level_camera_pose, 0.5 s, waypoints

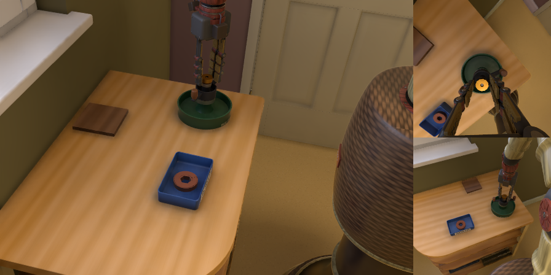R 44 631 1052, 0 100 -1, 80 0 59, 41. Base. Camera 1479, 4 63 78, 100 -7 0
R511658513500600499580500559041 B500500500

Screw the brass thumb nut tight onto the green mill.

R511658513500600499570500571023
